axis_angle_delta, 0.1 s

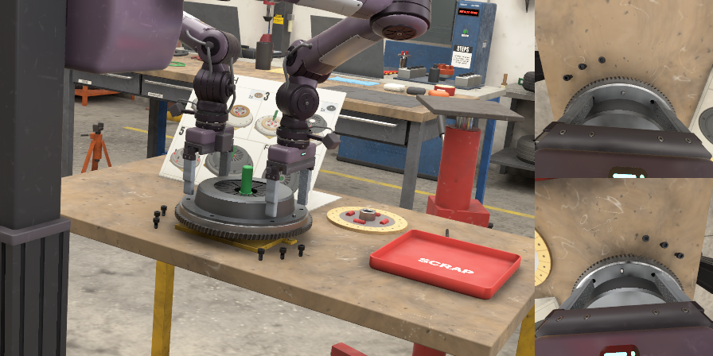R 411 -196 878, 0 0 -100, -100 1 0, 110. L 412 3 877, 0 0 -100, 100 -1 0, 110. Base. Camera -870 -909 1296, 83 50 -24, 53 -84 9

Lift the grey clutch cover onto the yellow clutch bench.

right position: 0.0 0.5 -0.1; rotation: 1.00 0.04 0.00 0.6
left position: 0.0 -0.6 -0.2; rotation: -0.98 0.19 0.00 0.5
base: 0.0 0.0 0.0
